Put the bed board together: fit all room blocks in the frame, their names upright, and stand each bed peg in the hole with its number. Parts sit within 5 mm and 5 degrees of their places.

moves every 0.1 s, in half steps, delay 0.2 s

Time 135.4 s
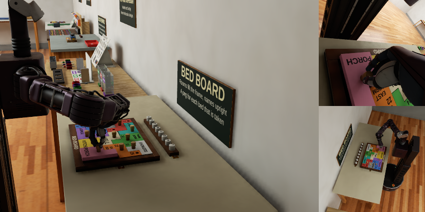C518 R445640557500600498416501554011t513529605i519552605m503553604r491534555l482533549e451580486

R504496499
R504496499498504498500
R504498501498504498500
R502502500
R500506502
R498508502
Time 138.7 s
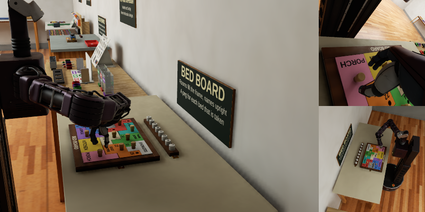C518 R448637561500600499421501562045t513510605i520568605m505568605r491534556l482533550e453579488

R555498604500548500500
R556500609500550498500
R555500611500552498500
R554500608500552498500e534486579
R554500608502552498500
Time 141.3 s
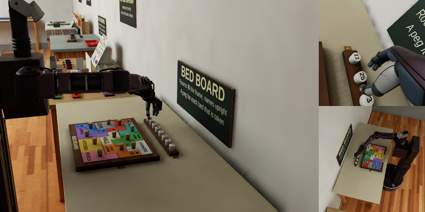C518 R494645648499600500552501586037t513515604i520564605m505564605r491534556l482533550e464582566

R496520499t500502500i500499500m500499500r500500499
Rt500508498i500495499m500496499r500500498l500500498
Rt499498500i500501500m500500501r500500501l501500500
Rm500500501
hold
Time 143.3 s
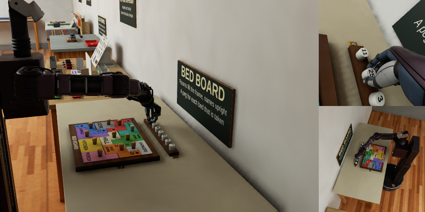C518 R493650648499600500552501586017t512529605i519559607m501558606r491534556l482533550e464584567

R498480502
R498458500e505466495
R497442493
R496440483
R492456453
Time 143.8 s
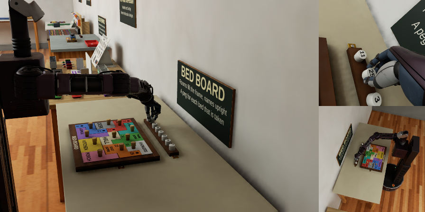C518 R493644648499600500552501586017t511529605i519559607m501559606r491534556l482533550e465579565

R487472421
R483486394
R480494379e515474385
R478500370e505478374
R478500370e495486374
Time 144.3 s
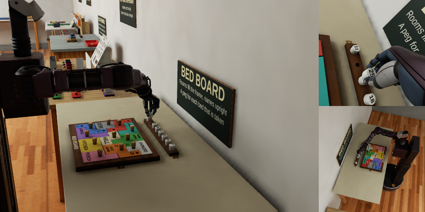C518 R490636630499600500552500585018t511529605i519559607m501559606r491534556l482533550e470570542

R477500372e484492376
R477502372e474494377
R477502372e462496375
R477500374498502500500e451498379
R478502376e442500385
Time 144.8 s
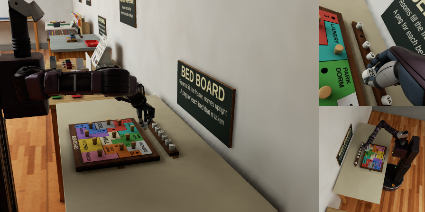C518 R485636595499600501552500585017t511529605i519559607m501559606r491534556l482533550e465568509

R479504383
R483514408499500504500
R489524438
R494532470
R498534491498500502500
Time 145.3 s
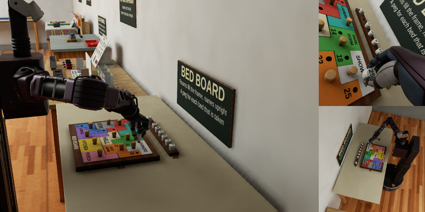C518 R480638567499600501553500585017t511529605i519559607m501559606r491534556l482533550e451570486

R500522500
hold
hold
hold
R497500503
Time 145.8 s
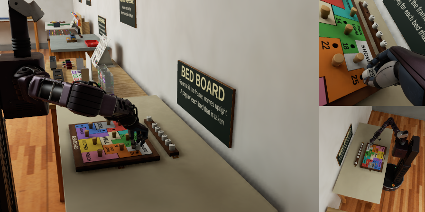C518 R480643564498600500553501585017t511529605i519559607m501559606r491534556l482533550e451572486

hold
R497502503
R498506502
R498508502
R498508502
R498510502
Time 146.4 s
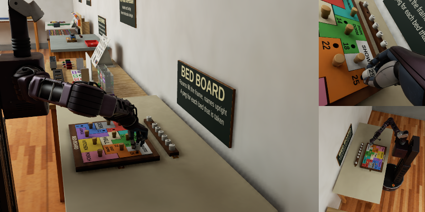C518 R480644564498600500553501585017t511529605i519559607m501559606r491534556l482533550e451573486

R498514502
R500512502
R500508502
hold
hold
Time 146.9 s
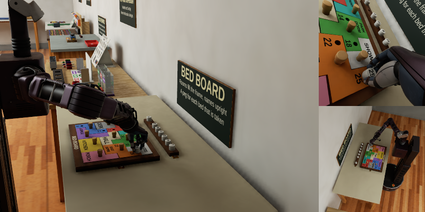C518 R480647564498600500553501585017t511529605i519559607m501559606r491534556l482533550e452574486

hold
Rt500507498i500497500m501496499
Rt500499500i500499500m500499500
Rt500498500i500502500m500502500
R498500502t500496500i499504500m499504500
Rt500486499i499510499m500511499
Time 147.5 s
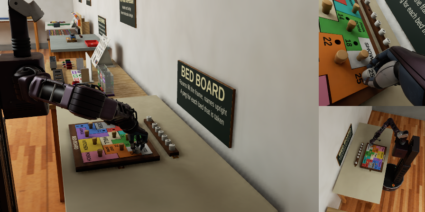C518 R480648564498600500553501585021t511527606i519560607m501560606r491534556l482533550e452575486

Rt501482499i500510499m502514499
Rt501487499i501504499m503507499
Rm503498500
Rt501499500m502495500
Ri501499500
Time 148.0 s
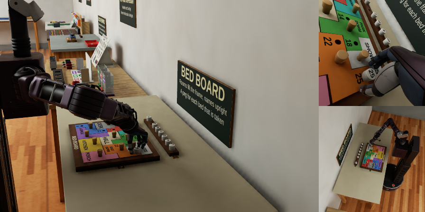C518 R480648564498600500553501585047t512511604i519569606m504571605r491534556l482533550e452575486

R500490502m501499500
R498472502
R499456506
R501450515500502498500e501472504
R506458536500504498500
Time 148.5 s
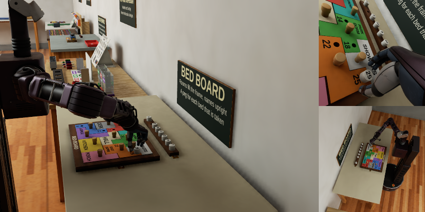C518 R480643565498600500553501585045t513511605i520568606m505568605r491534556l482533550e451572486

R514472569500508498500
R522486595500512500500
R526496612500516500500
R527500621500516500500
R526498623500516500500e547506621
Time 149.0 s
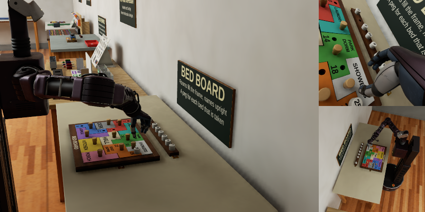C518 R484636583499600500560501580045t513511605i520568606m505568605r491534556l482533550e462569502

R527498621500516498500e535500620
R527500621500516498500
R527500621500516498500
R527498621500518498500
R523504610500516498500
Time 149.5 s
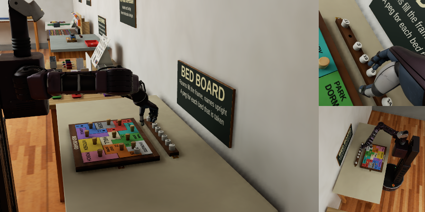C518 R492636615498600500571501570045t513511605i520568606m505568605r491534556l482533550e470571535

R520514593500512498500e487518597
R514524567500508498500
R507530534
R504526511500502498500
R502514500
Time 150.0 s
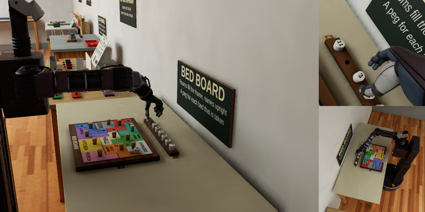C518 R496641636499600500578501563045t513511605i520568606m505568605r491534556l482533550e468576557

hold
hold
hold
R498514502t500505500i500495500m500495500
R496528501
R496534501t500505500i500495500m500495500
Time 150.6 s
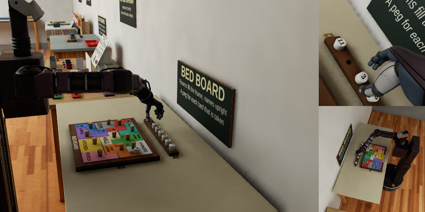C518 R497643637499600500578501563045t513511605i520568606m505568605r491534556l482533550e467579558

R496530499i500497499m500498499
R498518500t500509499i499494499m500496499r500500498l500500499
R498506500t500501500i500499500m500499500r501500500l500500501
Ri500501500m500500501l500500501
Rr500500501
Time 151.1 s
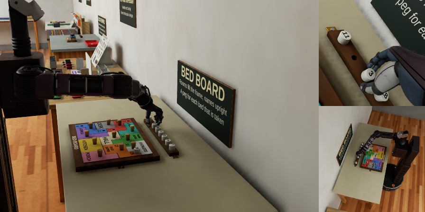C518 R496650637499600500578501563028t513519604i520560605m505561604r491534555l482533549e467583559

hold
hold
Rt501510500i498497501m498496501
Rt500509500i499497500m498495499
Rt500510500i499497501m498494499
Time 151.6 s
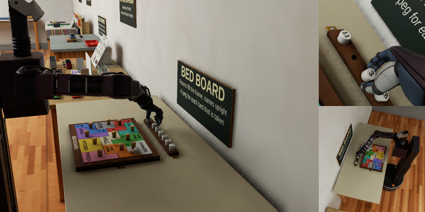C518 R496650636499600500578501563030t513519605i519561605m505561606r492534556l482533550e467583559

Rt501510499i500495500m499493498
Rt501512498m499493498
Rt501515496i500494499
Rt499515496i499493498m500493498
Rt498515496
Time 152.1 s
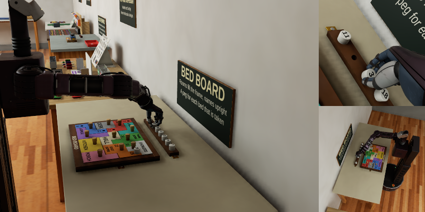C518 R496650636499600500578501563018t514528605i519558606m501558605r492534556l482533550e467583559

Rt497515496
hold
hold
hold
R498484500
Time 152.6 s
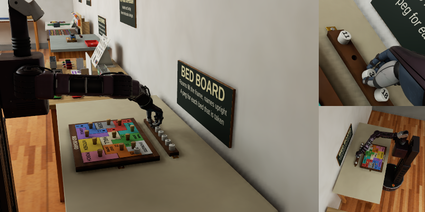C518 R496650637499600500578501563017t513528606i519558606m501558606r492534556l482533550e467583559

R498464502
R495446503e504464493
R486440507e502456498
R466452517
R442468532
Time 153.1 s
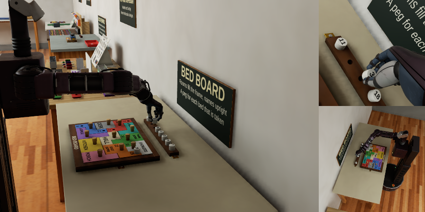C518 R495640637499600500578501563017t512528606i519558606m501558606r492534556l482533550e468576558

R416484547
R402494554500502500500
R398500555
R407504551500500502500
R428514539499500506500
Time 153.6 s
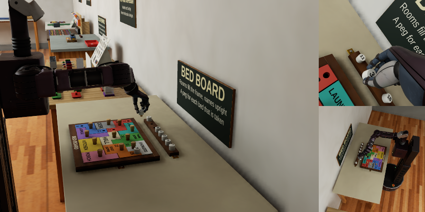C518 R475636648499600500578500562017t512528606i519558606m501558606r492534556l482533550e464574568

R454524525496500507500e485570521
R479530512496500509500e490580506
R495534503496500509500
R500522500499500506500
hold
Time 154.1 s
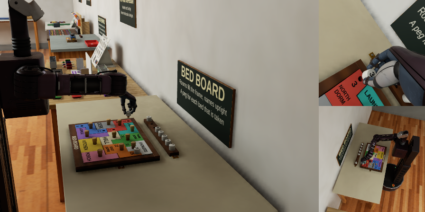C518 R464642654493600497578508562017t512528606i519557606m501558606r492534556l482533550e460586574

hold
hold
hold
R498498500500496500500
R498498500498492500500e501510496
R498500500498490500500e499520494
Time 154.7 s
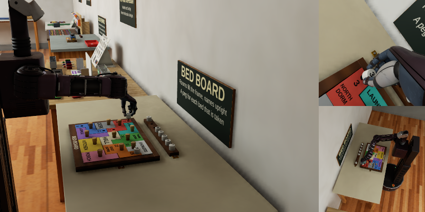C518 R464643654491600497577508563017t512528606i519557606m501558606r492534556l482533550e460587574

R498500500500490500500
R500498500500490500500
R498500500500490500500
R498500500500490500500
R498500500500490500500
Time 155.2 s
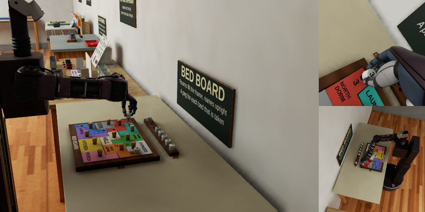C518 R464643654492600496571509570017t512528606i519557606m501558606r492534556l482533550e460589572

R498498500500490500500
R498500500500490500500
R498502502
R498506502
R498508502
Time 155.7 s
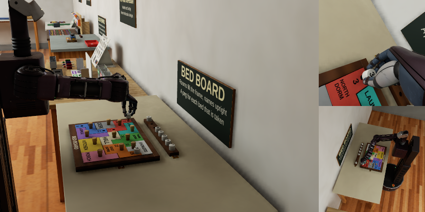C518 R464643654492600495565509575017t512528606i519557606m501558606r492534556l482533550e461589571

R498508500
R498510500
R498514500e497520497
R498512500e495526497
R498508500e495524497
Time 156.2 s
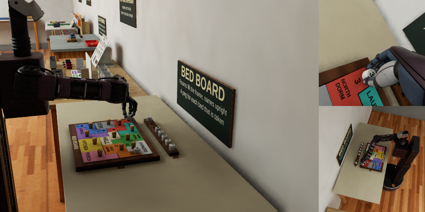C518 R464646654492600495565509575017t512528606i519557606m501558606r492534556l482533550e460592571

Re498510498
hold
hold
hold
Rt499511497i500495499m501494498
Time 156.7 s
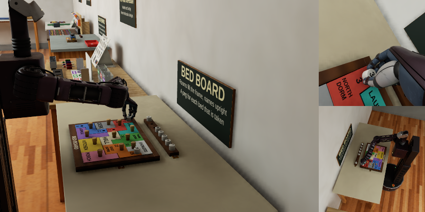C518 R464647654492600495565509575017t512528606i519557606m501558606r492534556l482533550e460595571

Rt500504499i500498499m500498499
Rt500499500i500501500m500501500
Rt500497500i499503500m500503500
Rt500495500i499505500m499505500
Rt500480498i500515499m501515499
Rt501484499i501510500m503511500
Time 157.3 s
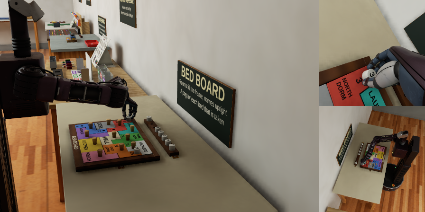C518 R464647654492600495565509575024t512525606i518561606m500562606r492534556l482533550e460595571

Rt501490499i501503500m504503500
Ri501498500m503496500
hold
R498496500t500501500i501499500m501498500
R498482500503500497500
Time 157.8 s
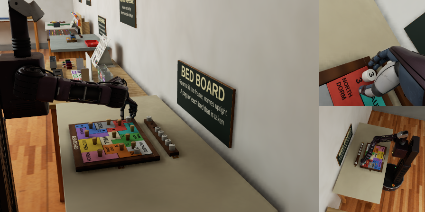C518 R464647654492600495565509575046t513510605i519568605m504568606r492534556l482533550e460595571

R498466500506500493500
R503454495506498491500
R514452485506498491500
R538464465503496495500
R563478448503492497500
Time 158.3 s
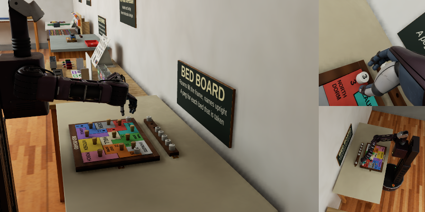C518 R465639653498600499565502576044t513511605i520568606m505568606r492534556l482533550e462591568

R581490432500488498500e527486422
R588498425500486500500e524486421
R593500424500488500500
R590502426500488500500
R578508435500490500500
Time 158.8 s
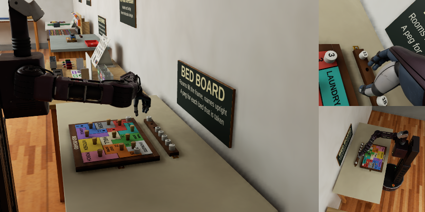C518 R486636636499600500557500582044t513511605i520568606m505568606r492534556l482533550e468588549

R562518450500492500500
R537528471
R515530487
R500520498
hold
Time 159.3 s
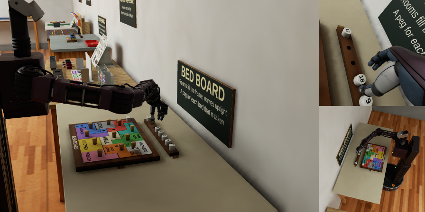C518 R501641624499600500552501585044t513511605i520568606m505568606r492534556l482533550e469590541

R496500501500498500500
hold
hold
R498514502t500504500i500495500m500494500
R496530501
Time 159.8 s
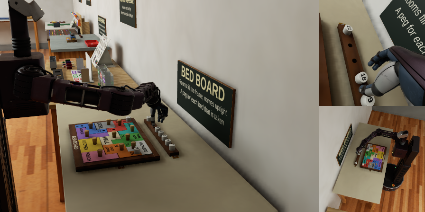C518 R501642624499600500552500586044t513511605i520568606m505568606r492534556l482533550e469591540

R496536501t500505500i500495500
R496530501t500505499m500497499l500500499
R496518501t500502500m500500499
hold
R498500502
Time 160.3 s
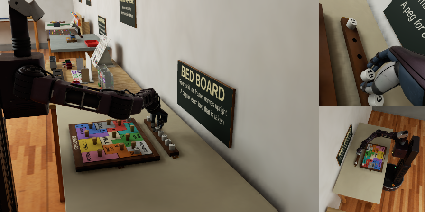C518 R500650624498600500552501586032t513517604i520562606m505561605r492533556l482533550e468595541

hold
Rt501507500i498495500m498496501
Rt500510500i499497501
Rt500510500i499496500m499495500
Rt501510499i500495500m500494499
Rt501511498i499493499m500493498
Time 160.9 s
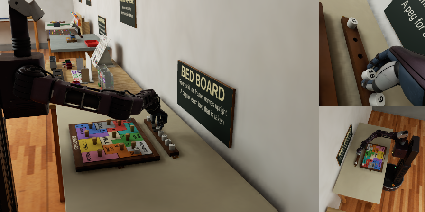C518 R500650624499600500552500586021t513525605i519559606m503559606r492533556l482533550e468595541

Rt501514497i499493499
Rt500515496i499493498
hold
Rt499515496
Rt498515496
